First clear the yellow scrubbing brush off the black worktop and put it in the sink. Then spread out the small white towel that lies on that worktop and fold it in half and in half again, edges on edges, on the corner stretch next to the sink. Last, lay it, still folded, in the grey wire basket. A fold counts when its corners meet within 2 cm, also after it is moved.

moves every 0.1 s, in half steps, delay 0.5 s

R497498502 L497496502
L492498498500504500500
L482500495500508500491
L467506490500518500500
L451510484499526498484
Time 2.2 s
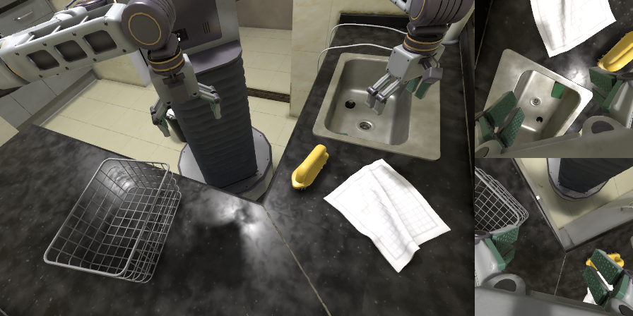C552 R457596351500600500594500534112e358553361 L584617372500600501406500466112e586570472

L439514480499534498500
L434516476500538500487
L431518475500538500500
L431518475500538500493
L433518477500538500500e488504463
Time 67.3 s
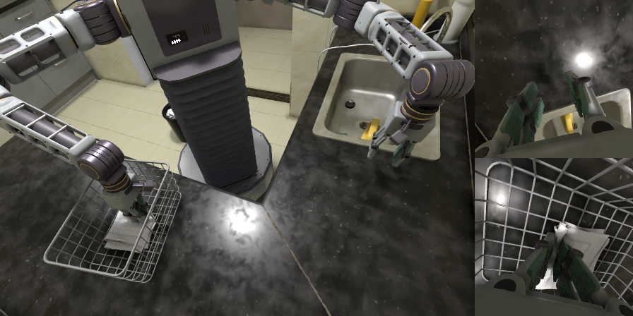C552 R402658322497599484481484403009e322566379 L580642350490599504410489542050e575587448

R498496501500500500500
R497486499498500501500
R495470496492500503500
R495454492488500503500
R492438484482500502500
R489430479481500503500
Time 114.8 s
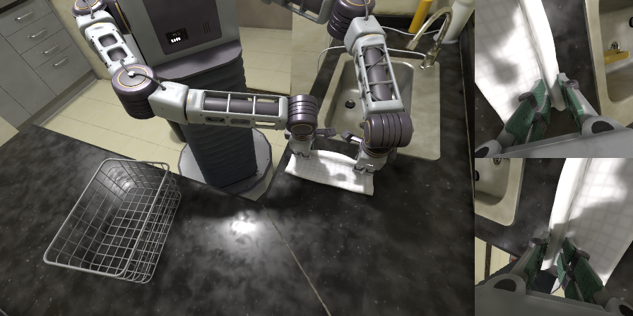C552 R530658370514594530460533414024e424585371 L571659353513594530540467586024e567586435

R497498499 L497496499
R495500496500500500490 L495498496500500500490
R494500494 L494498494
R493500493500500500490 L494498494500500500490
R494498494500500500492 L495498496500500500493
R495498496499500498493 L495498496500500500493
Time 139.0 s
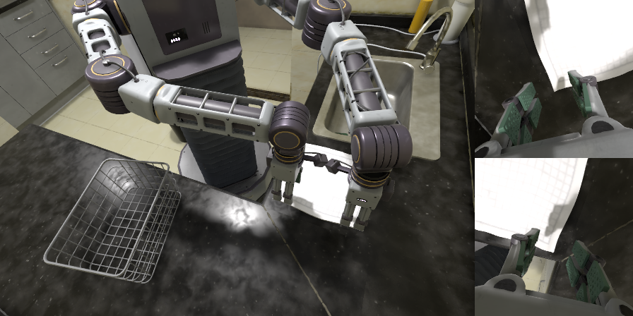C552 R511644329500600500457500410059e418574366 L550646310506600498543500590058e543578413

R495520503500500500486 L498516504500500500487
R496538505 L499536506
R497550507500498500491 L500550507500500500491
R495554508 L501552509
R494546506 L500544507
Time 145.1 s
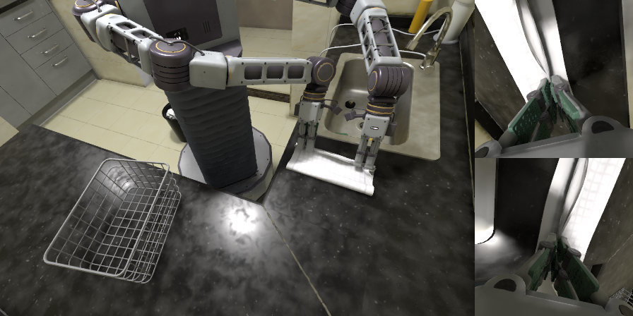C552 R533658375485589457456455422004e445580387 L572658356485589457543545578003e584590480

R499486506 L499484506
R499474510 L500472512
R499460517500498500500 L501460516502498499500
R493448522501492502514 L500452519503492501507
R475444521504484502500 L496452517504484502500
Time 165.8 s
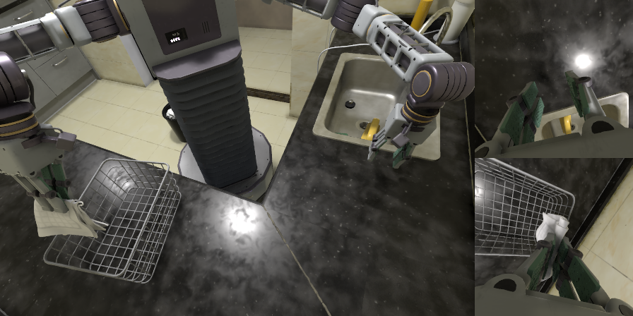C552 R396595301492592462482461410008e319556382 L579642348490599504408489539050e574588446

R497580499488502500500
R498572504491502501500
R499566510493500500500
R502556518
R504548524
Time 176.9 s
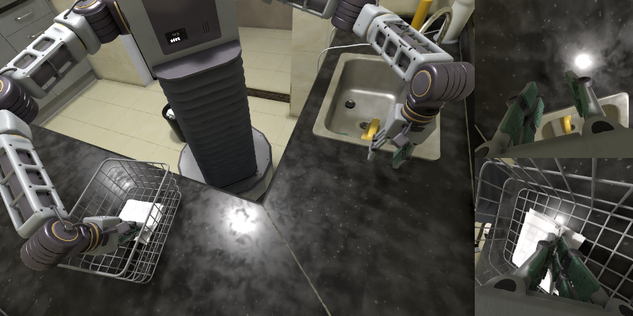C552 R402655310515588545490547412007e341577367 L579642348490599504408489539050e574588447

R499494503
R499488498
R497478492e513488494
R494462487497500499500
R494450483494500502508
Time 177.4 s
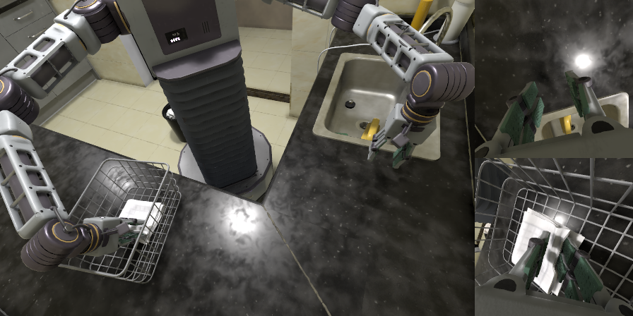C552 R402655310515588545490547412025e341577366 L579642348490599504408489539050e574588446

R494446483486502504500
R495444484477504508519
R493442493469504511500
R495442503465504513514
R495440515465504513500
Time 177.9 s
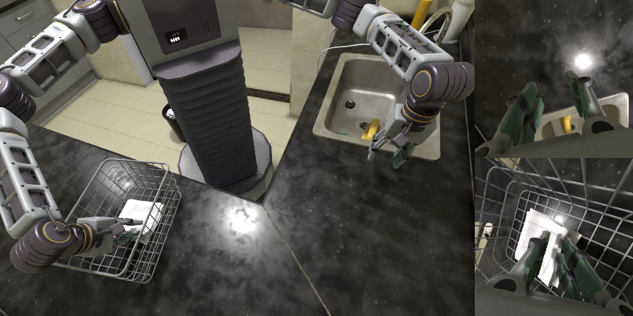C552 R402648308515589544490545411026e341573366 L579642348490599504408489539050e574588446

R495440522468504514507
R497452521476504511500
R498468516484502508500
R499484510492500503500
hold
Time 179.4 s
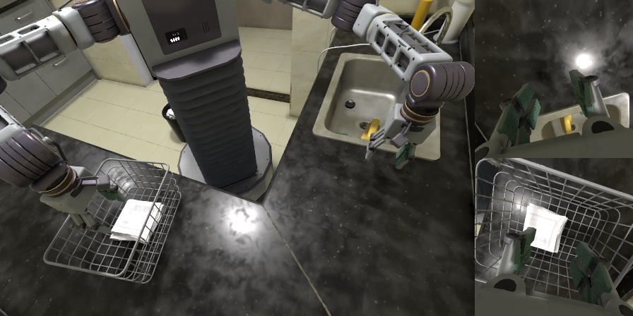C552 R400622311501600504481504402086e324561376 L579642348491599504408490539080e574588447

R502480506
R499490503
hold
hold
hold
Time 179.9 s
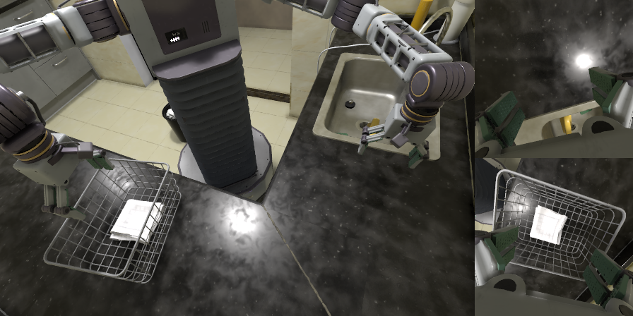C552 R401604314500600500481500402112e323556378 L579642348491599504408490539112e574588447

hold
hold
L502496503
hold
hold
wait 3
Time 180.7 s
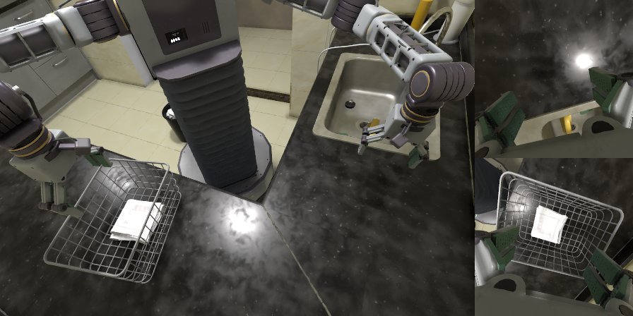C552 R401604314500600500481500402112e323556378 L579642348491599504408490539112e574588447

hold
hold
hold
hold
hold
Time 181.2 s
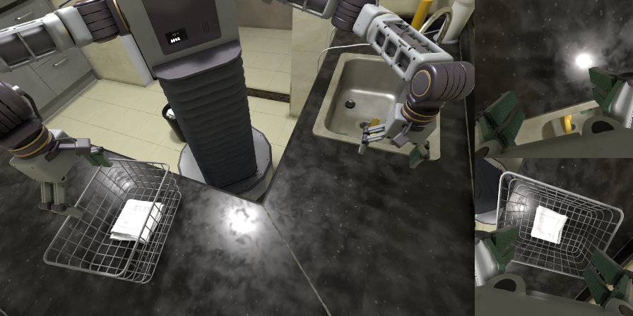C552 R401604314500600500481500402112e323556378 L579642348491599504408490539112e574588447

hold
hold
hold
hold
hold
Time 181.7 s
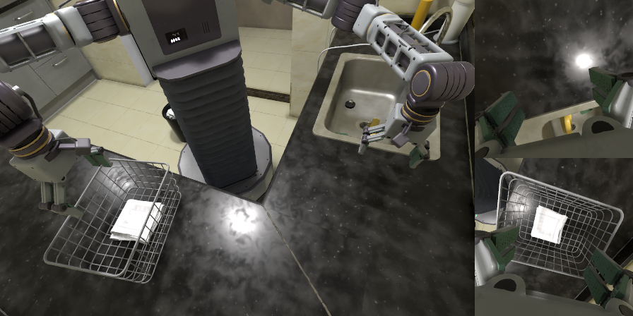C552 R401604314500600500481500402112e323556378 L579642348491599504408490539112e574588447

done
